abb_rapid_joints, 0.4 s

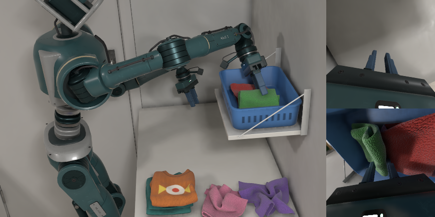R joints 114 28 -120 65 81 -95 -142, 605 -356 1155, 12 -60 -79, 19 80 -57, 32. L joints 27 11 -11 85 29 -93 -36, 542 179 868, 24 -28 -93, -76 -66 1, 24. Torso joints 466. Base. Camera -25 -1564 1845, 20 85 -48, 96 -27 -8
T_ROB_R: MoveAbsJ [114.0,28.5,-120.5,65.0,81.2,-95.3,-141.8], vmax, fine, tool0;
T_ROB_R: g_MoveTo 32.1;
T_ROB_L: MoveAbsJ [27.3,10.6,-10.7,84.5,28.9,-92.7,-36.3], vmax, fine, tool0;
T_ROB_L: g_MoveTo 24.2;
Set_torso [465.9];
Set_base [0.0,0.0,0.0];

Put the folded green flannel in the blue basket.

T_ROB_R: MoveAbsJ [117.8,29.0,-118.8,64.9,85.7,-95.5,-142.1], vmax, fine, tool0;
T_ROB_L: MoveAbsJ [27.4,10.6,-10.7,84.6,28.9,-92.8,-36.2], vmax, fine, tool0;
